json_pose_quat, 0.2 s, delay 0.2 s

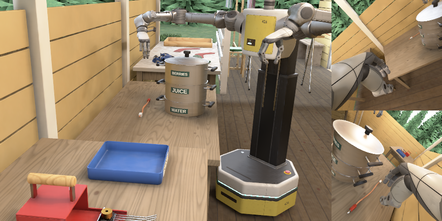R 649 -427 298, 9 8 -99, 45 89 11, 38, tips 14 23 134, 26 78 136, 6 77 135, -11 43 71. L 580 421 393, 0 0 -100, -82 57 0, 32, tips 15 -27 134, 25 -75 135, 6 -75 136, -11 -75 131. Base. Camera 1865 1324 660, -59 -74 -32, -79 61 2
{"right": {"position": [0.649, -0.427, 0.298], "rotation": [0.034, 0.233, 0.971, 0.047], "gripper": 0.038, "thumb": [0.014, 0.023, 0.134], "index": [0.026, 0.078, 0.136], "middle": [0.006, 0.077, 0.135], "ring": [-0.011, 0.043, 0.071]}, "left": {"position": [0.580, 0.421, 0.393], "rotation": [0.001, -0.463, 0.886, 0.001], "gripper": 0.032, "thumb": [0.015, -0.027, 0.134], "index": [0.025, -0.075, 0.135], "middle": [0.006, -0.075, 0.136], "ring": [-0.011, -0.075, 0.131]}, "base": [0.000, 0.000, 0.000]}

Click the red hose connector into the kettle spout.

{"right": {"position": [0.634, -0.442, 0.210], "rotation": [0.055, -0.030, 0.997, 0.046], "gripper": 0.029, "thumb": [0.015, 0.030, 0.133], "index": [0.025, 0.073, 0.135], "middle": [0.006, 0.072, 0.134], "ring": [-0.011, 0.044, 0.071]}, "left": {"gripper": 0.031, "middle": [0.006, -0.075, 0.135], "ring": [-0.011, -0.076, 0.131]}}
